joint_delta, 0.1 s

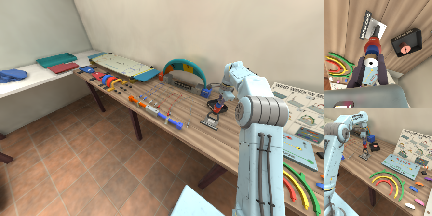R joints -26 47 -7 52 -24 97 45, 656 261 1018, 0 0 -100, 80 60 0, 28. Torso joints 467. Base. Camera 6 234 1459, 58 44 -69, 60 -80 0

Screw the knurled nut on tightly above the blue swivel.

R479506437498543509737473 B500500500
